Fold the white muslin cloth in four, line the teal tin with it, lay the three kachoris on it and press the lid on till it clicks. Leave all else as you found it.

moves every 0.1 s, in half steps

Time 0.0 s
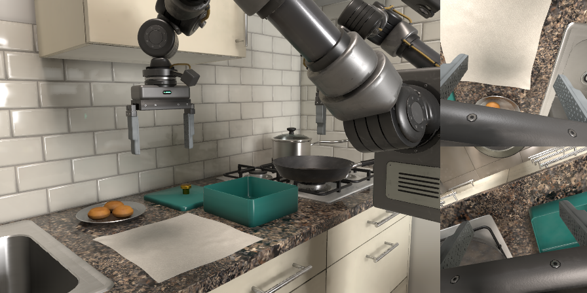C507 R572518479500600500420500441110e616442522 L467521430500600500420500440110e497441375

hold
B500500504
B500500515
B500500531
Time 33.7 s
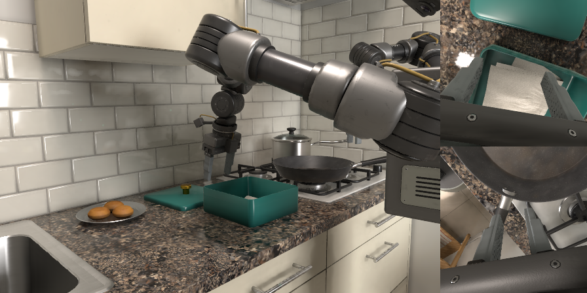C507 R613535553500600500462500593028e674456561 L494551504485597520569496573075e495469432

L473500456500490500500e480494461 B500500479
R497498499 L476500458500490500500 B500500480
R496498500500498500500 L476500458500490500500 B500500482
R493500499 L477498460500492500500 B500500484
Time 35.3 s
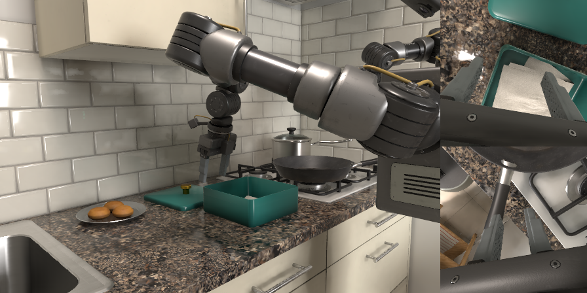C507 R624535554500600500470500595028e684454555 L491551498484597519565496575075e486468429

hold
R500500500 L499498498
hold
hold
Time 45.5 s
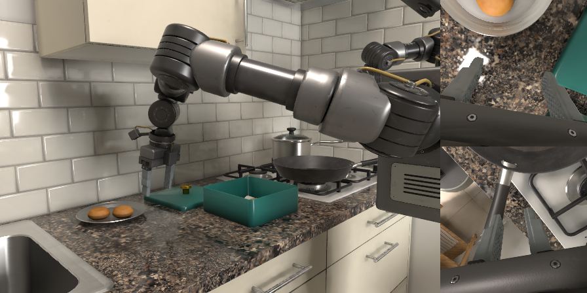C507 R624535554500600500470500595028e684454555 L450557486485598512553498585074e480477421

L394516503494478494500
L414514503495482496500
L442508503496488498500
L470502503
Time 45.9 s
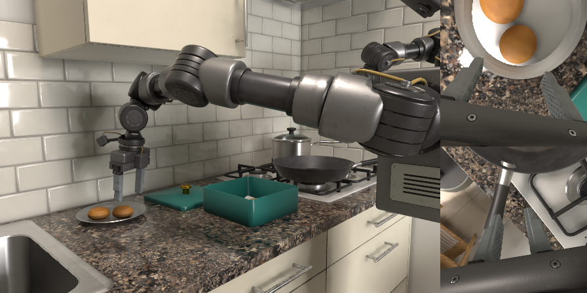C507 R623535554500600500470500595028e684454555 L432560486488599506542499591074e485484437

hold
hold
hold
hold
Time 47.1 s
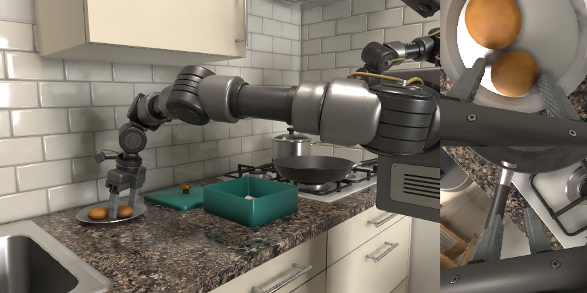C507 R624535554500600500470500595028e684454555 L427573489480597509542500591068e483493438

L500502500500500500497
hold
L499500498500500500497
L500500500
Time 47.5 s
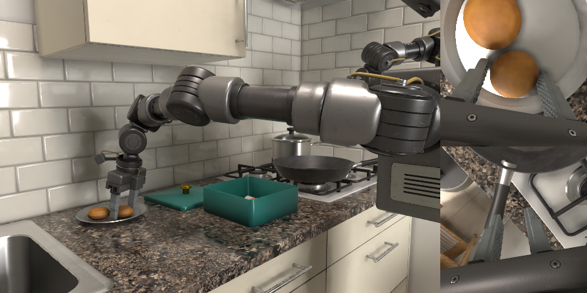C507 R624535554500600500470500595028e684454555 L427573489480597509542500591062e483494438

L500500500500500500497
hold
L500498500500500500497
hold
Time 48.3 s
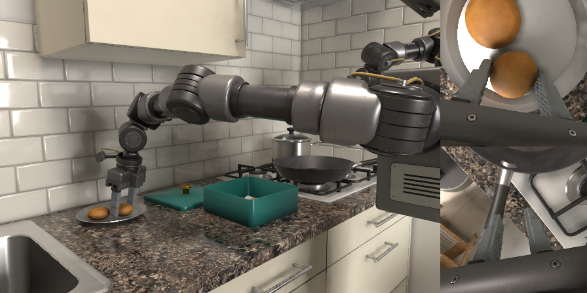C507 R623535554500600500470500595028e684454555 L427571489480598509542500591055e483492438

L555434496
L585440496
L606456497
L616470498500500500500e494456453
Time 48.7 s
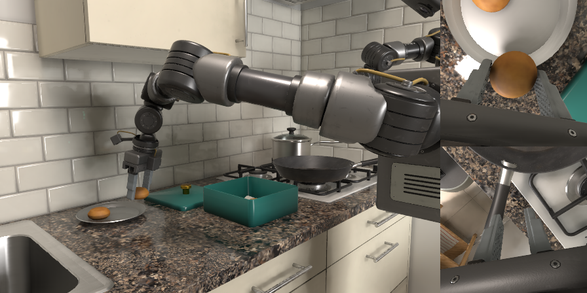C507 R624535554500600500470500595028e684454555 L442559489479597510542500591055e481481427

L619476499e502456471
L621478498e510454485
L621478498e517452497
L621480498e519456505
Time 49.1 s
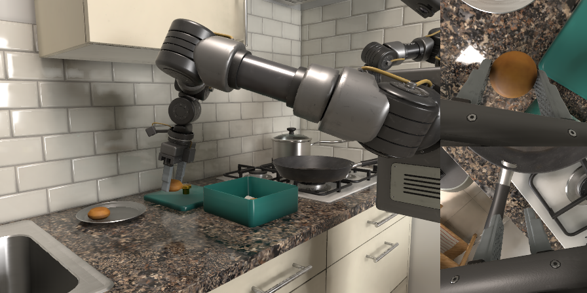C507 R624535554500600500470500595028e684454555 L465555489479597510542500591055e482472423

L621478498e526452513
L621480503e534450524
L620482508e539458536
L613492525e539476553
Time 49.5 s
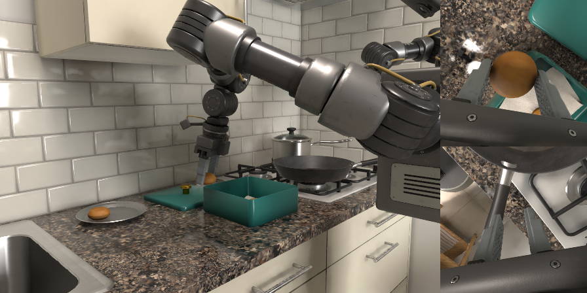C507 R624535554500600500470500595028e684454555 L489550489479597510542500591055e488462427

L599506550e541494573
L573516560
L544518558
L522514538
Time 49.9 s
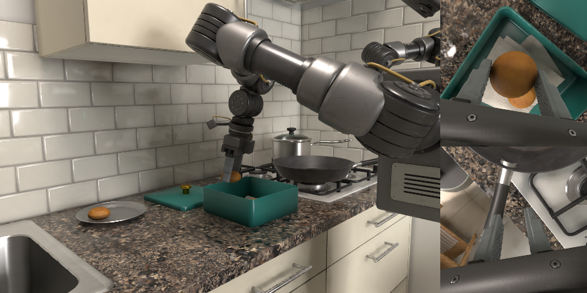C507 R624535554500600500470500595028e684454555 L504552500479597509542500591055e496463441

L508506518
hold
hold
hold
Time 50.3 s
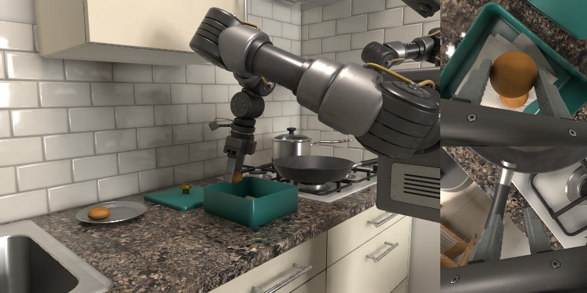C507 R624535554500600500470500595028e684454555 L505553502480597509542500591055e497463443

L504524502
L506550506
L505574504
L501578502
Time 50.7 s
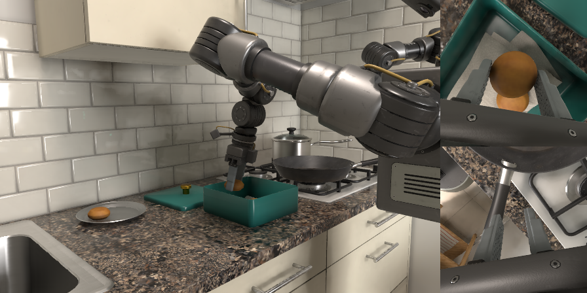C507 R624535554500600500470500595028e684454555 L506561503479597509542500591055e496469446

L499568498
L499550498e498528513
L502528499
L502512499500500500514
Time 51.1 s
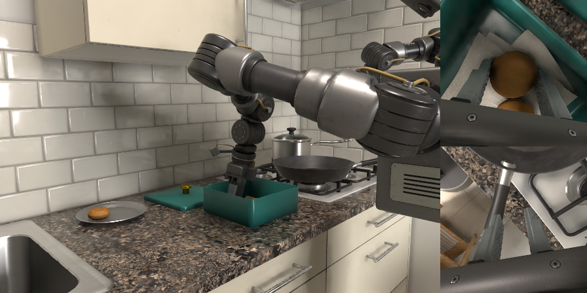C507 R623535554500600500470500595028e684454555 L505572503480597509542500591055e495476449

hold
L500502500
hold
L500500500
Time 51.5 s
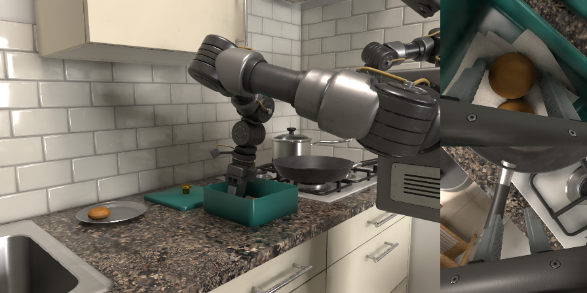C507 R624535554500600500470500595028e684454555 L506573503480597509542500591069e495476449

hold
hold
hold
L500476500
L500448500
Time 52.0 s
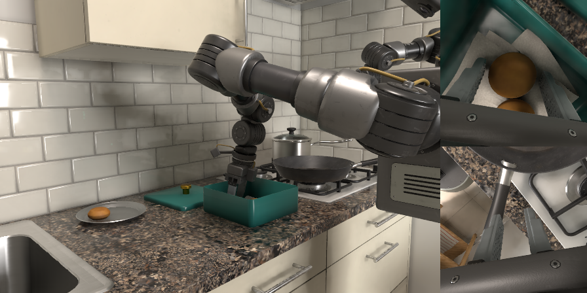C507 R624535554500600500470500595028e684454555 L506572503480597509542500591069e495475449

L499416498
L491404496501498502500
L459418493501490506500
L422448489500480512500
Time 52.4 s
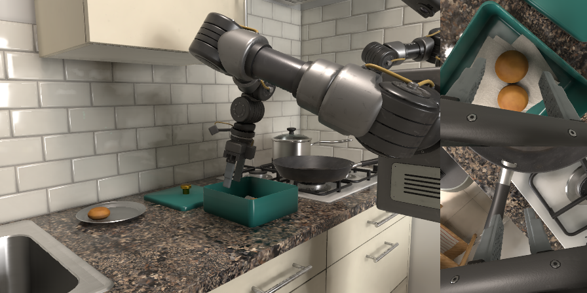C507 R624535554500600500470500595028e684454555 L503555502478597510540500592069e496465443

L392480483500474516500
L380498483500470521503e491500489
L378508479500470521500e493508495
L379510481500470521500
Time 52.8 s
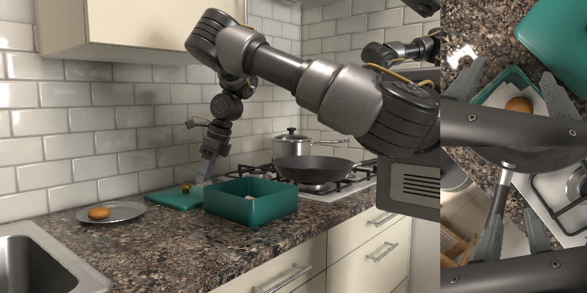C507 R623535554500600500470500595028e684454555 L480553499465594504521504598072e495465441

L381510480502470520500
L379512481503470521500
L380514478501470522500
L380514478500470521503
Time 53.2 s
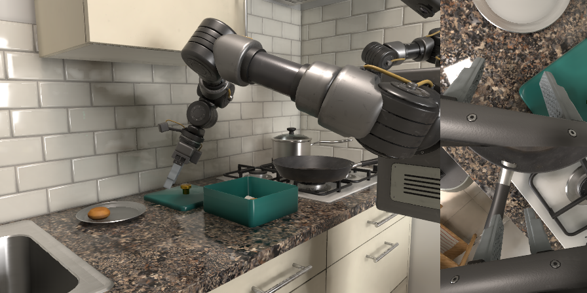C507 R624535554500600500470500595028e684454555 L457555494453588496500504600072e492470442

L381512480500470521500
L381510480500470521500
L385510480501470522500
L392510480502474520500
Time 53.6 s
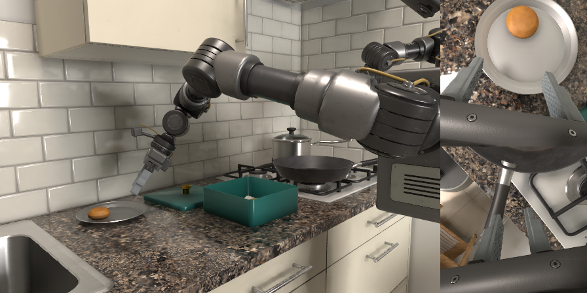C507 R624535554500600500470500595028e684454555 L434557490444581485479503598075e493480448

L413510485502478515500
L440506491501486511500
L469504497500492509500
hold
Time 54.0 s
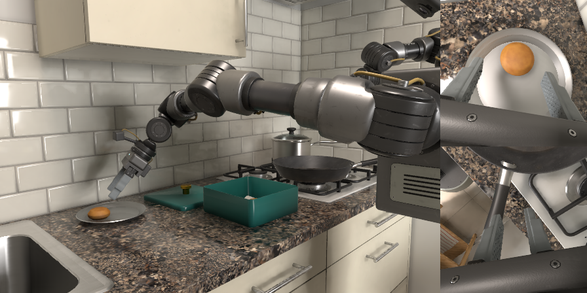C507 R623535554500600500470500595028e684454555 L420558488440577479468500595075e495489454

hold
hold
hold
L480516497500506500500e489522493
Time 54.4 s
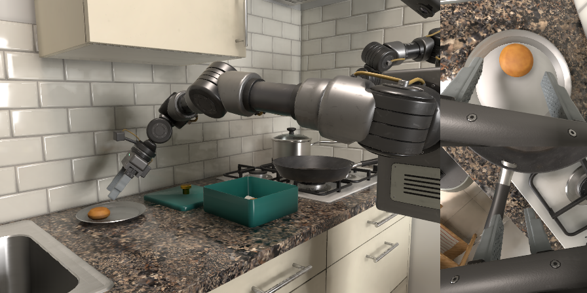C507 R624535554500600500470500595028e684454555 L420558488439576479467500595075e495490454

L462530494500510500500e482542489
L454546492500512500500e481552488
L459550496500512500497e487550489
L475550496500508500500e490550494
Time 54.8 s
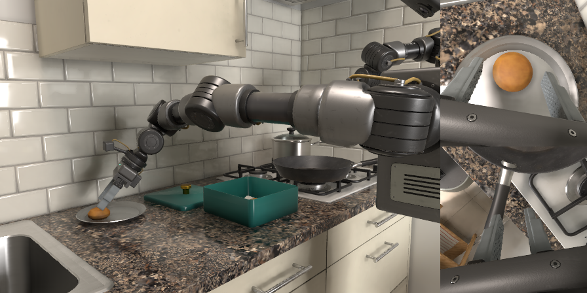C507 R623535554500600500470500595028e684454555 L412566487438577483474500597075e492499452

L490542499
L500526500
L501514502500500500497
hold
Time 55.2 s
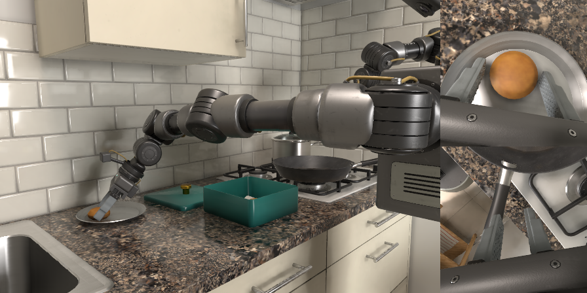C507 R624535554500600500470500595028e684454555 L411572487438577484476500597069e492505452

L500502500500500500497
hold
L500500500500500500497
hold
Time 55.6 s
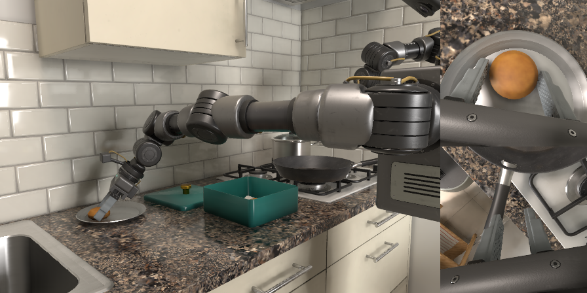C507 R624535554500600500470500595028e684454555 L411573487438577484476500597063e492505453

L500498500500500500497
hold
L500500500500500500497
hold
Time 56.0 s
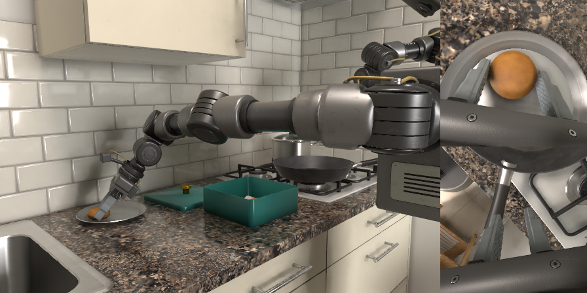C507 R624535554500600500470500595028e684454555 L411572487438577484476500597058e493505453

L502500499
hold
L500500500500500500497
L500488500500500500496
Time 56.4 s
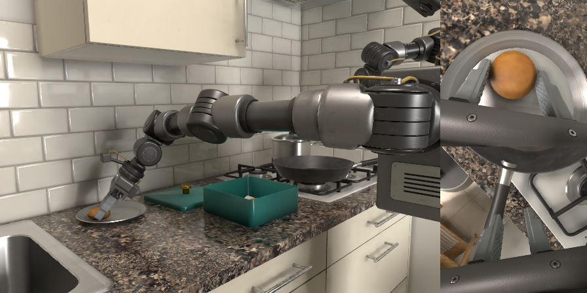C507 R624535554500600500470500595028e684454555 L411572487438577484476500597057e492505453

L504464500500500500508
L514444501500504500500
L531438503499514498500
L545448502498524497500
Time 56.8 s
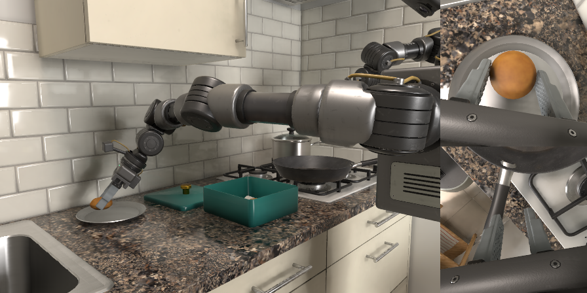C507 R624535554500600500470500595028e684454555 L414564487437577486479501598056e489496447

L556466501496532493500
L561482502493538492500
L564488503494540494500
L565490505494540494500
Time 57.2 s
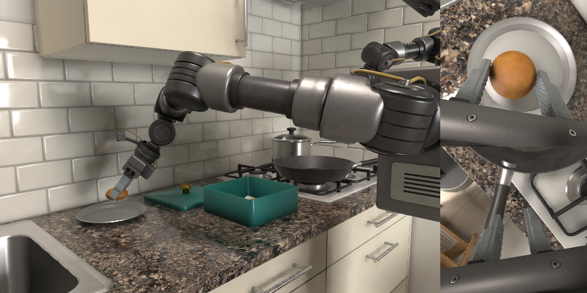C507 R624535554500600500470500595028e684454555 L425559488438578499504504600056e482485433

L566490504493540492500
L568488503493540492500
L568490503494540494500
L568490503494540494500
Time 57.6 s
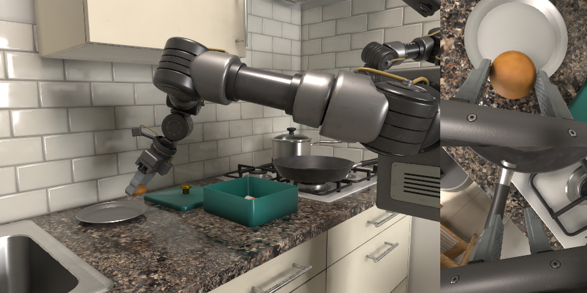C507 R624535554500600500470500595028e684454555 L439556488443581512531508595056e479480423

L566490504493540492500
L565490502493540492500
L567490501493540492500
L568490503494540494500
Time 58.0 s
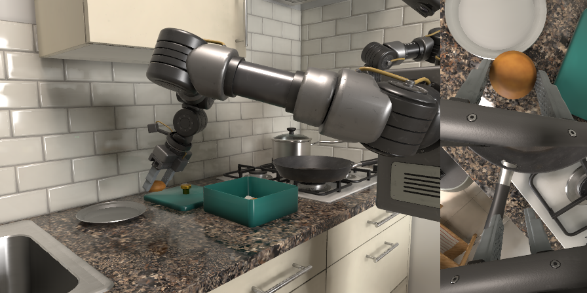C507 R624535554500600500470500595028e684454555 L452554489451584523556510582056e478478416

L568490503494540494500
L567490501494540494500
L567488501494540494500
L567488501493540492500
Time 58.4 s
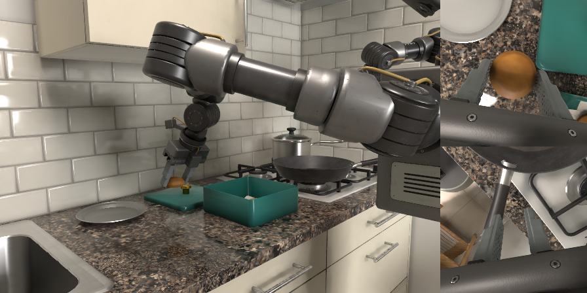C507 R624535554500600500470500595028e684454555 L465552489462587532576510564056e477476411

L569490500493540492500
L569490500494540494500
L569490500494540494500
L569492500494540494500
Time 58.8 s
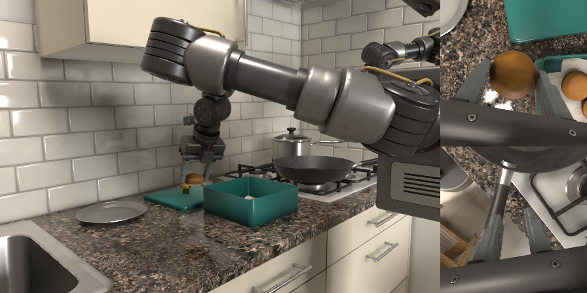C507 R624535554500600500470500595028e684454555 L479550490475590537591509540056e477474408

L569494500494540494500
L571496499494540494500
L571496499493540492500e504494502
L568498498493540492500e506492506
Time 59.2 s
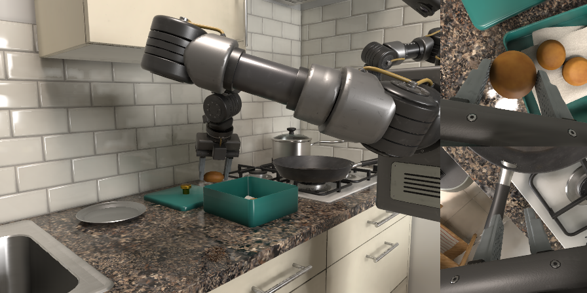C507 R624535554500600500470500595028e684454555 L493549490489592538599506513056e477474408

L570502497494540494500e505494509
L567504497494538494500
L567504497494538494500
L556504498494532494500
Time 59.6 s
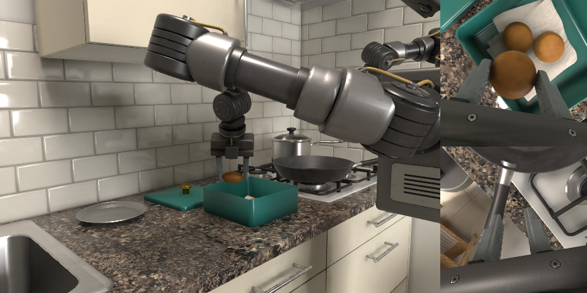C507 R624535554500600500470500595028e684454555 L506550489503594535599502486056e478473411

L543504499497524495500
L527504499498516497500
L512502498
hold
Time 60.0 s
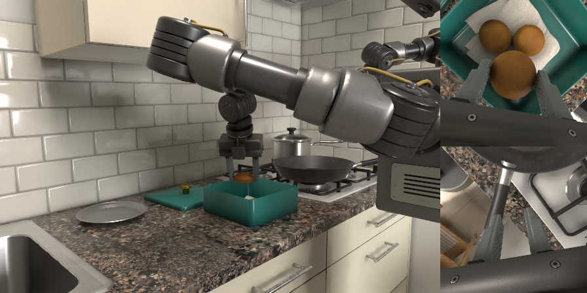C507 R624535554500600500470500595028e684454555 L513550489509594533596500474056e478473413

hold
hold
L499516498
L498534497
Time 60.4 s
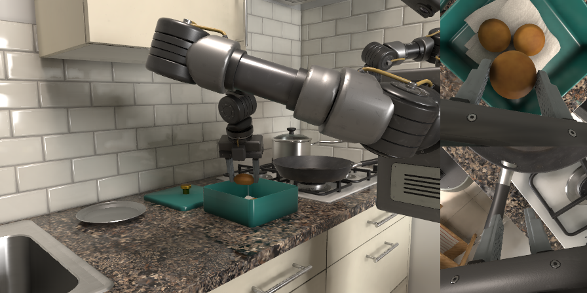C507 R624535554500600500470500595028e684454555 L513552489509594533596500474056e478474413

L496556498
L497566499
L498564501e494536513
L500556500
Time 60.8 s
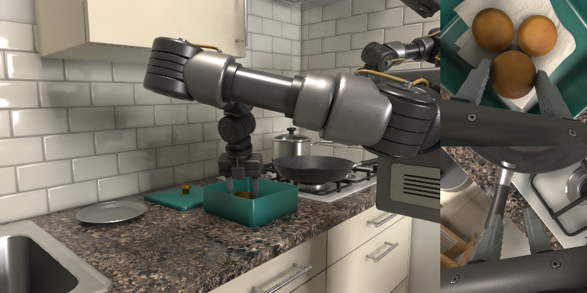C507 R623535554500600500470500595028e684454555 L512565489509594533596500474056e476481415

L502542499
L502534499
L500520500
L500510500500500500512
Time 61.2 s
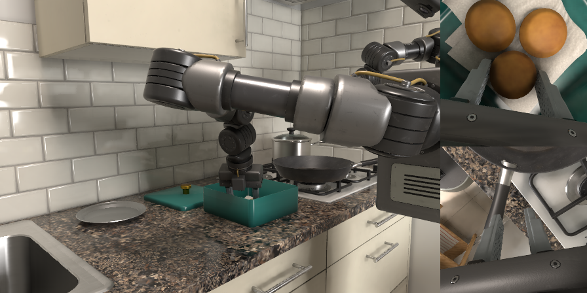C507 R624535554500600500470500595028e684454555 L512571488509594533596500474056e476486416

L500502500
hold
hold
hold
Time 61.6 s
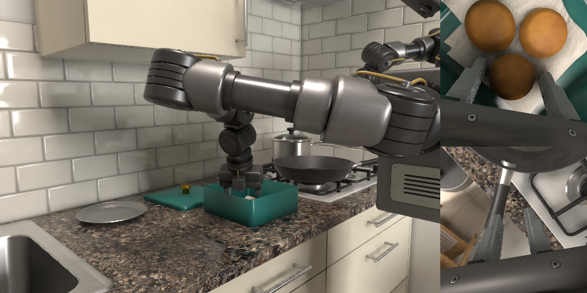C507 R624535554500600500470500595028e684454555 L512571488509594533597500474068e476486416

hold
hold
hold
L500476500
L500450500
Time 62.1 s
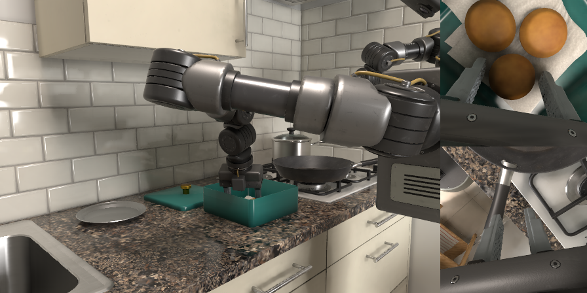C507 R624535554500600500470500595028e684454555 L512570488509594533597500474068e476485416

L498420501
L492406507500498500497
L469414531503488501497e517444497
L445438557503476501500
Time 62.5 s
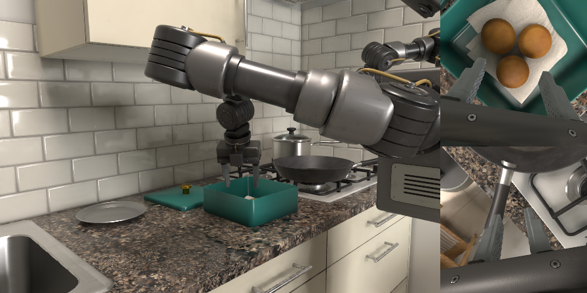C507 R624535554500600500470500595028e684454555 L510553491508594534597500477067e478475413

L427470574504468500496
L417494581504466500496
L414510583505466502500
L416516582505466502497
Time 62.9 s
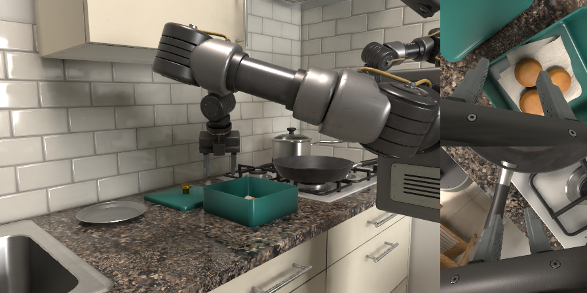C507 R624535554500600500470500595028e684454555 L495550506500593537600500499061e480475421

L416518582505466502500
L417518581505466502500
L419518580505468502500e528516569
L423518576505470502496e530520570
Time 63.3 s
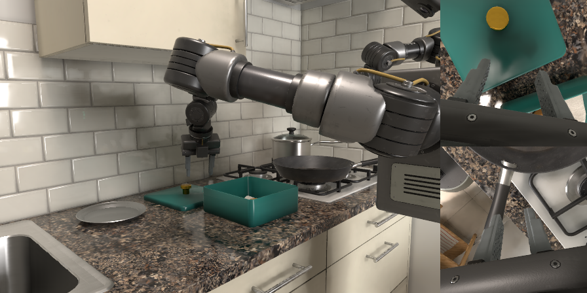C507 R624535554500600500470500595028e684454555 L478553522492592539598500521058e484479434

L439514558504476502500
L456510541504482502500
L477506520
L492504507501496502500
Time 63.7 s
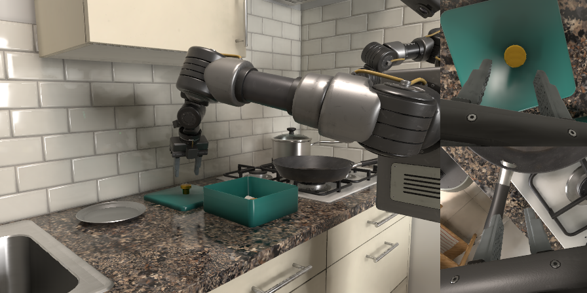C507 R624535554500600500470500595028e684454555 L469555531486591540594500533054e488482443

L498500501
hold
hold
L498512513
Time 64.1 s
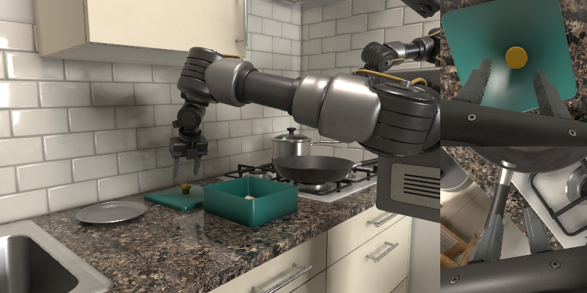C507 R624535554500600500470500595028e684454555 L469555531486591540594500534054e489482443

L495524524
L493538532
L493542532
L494546522
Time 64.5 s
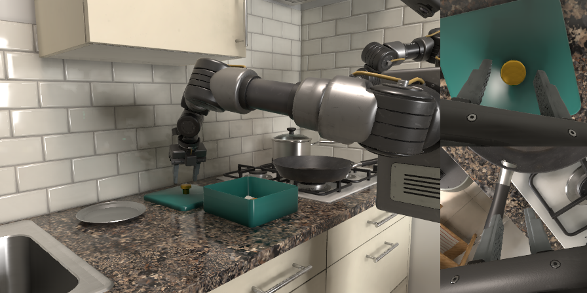C507 R624535554500600500470500595028e684454555 L467562537486591539594500534054e492487450

L499542510
L499538503
L500532500502500499460
L500522500502500499460
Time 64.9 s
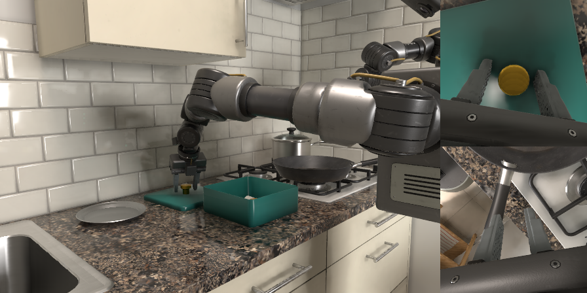C507 R624535554500600500470500595028e684454555 L467570538486591540594500534054e492493452

L500512500500500500460
hold
L500498500500500500461
hold
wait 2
